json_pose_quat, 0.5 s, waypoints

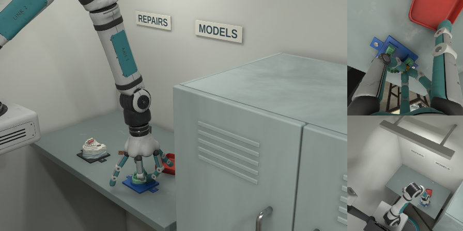R 450 -169 30, 3 -8 -100, -35 -94 6, 6, tips 0 -10 132, 100 -32 140, 7 10 134, -7 9 132, -97 -31 141. Base. Camera -332 -1017 695, 68 63 -37, 67 -74 -2
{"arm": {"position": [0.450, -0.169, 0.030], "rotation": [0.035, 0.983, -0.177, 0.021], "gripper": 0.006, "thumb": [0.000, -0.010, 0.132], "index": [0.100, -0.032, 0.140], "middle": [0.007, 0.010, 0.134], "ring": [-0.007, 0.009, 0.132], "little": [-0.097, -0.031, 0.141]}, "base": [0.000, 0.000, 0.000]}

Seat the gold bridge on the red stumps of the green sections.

{"arm": {"position": [0.448, -0.168, 0.030], "gripper": 0.000, "thumb": [0.000, -0.008, 0.131], "index": [0.104, -0.033, 0.137], "middle": [0.006, 0.007, 0.131], "ring": [-0.006, 0.006, 0.130]}}
